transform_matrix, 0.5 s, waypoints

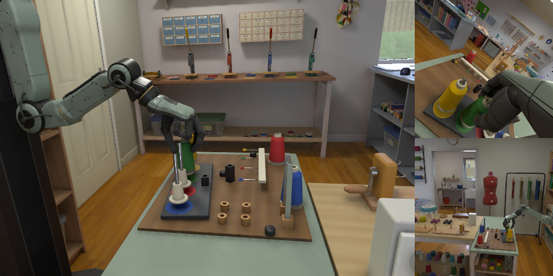R 527 60 990, 9 3 -100, 96 25 9, 38, tips 19 25 149, 31 82 151, 8 82 150, -13 51 67. Camera 846 -699 1282, -30 90 -31, 95 30 -4
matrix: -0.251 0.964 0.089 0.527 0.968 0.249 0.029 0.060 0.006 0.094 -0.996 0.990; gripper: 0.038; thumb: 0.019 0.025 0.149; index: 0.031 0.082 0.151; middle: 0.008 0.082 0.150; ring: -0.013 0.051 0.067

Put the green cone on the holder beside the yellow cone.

matrix: -0.251 0.964 0.089 0.527 0.968 0.249 0.029 0.059 0.006 0.094 -0.996 0.990; gripper: 0.051; thumb: 0.019 0.017 0.149; index: 0.030 0.091 0.151; middle: 0.008 0.090 0.150; ring: -0.013 0.050 0.071
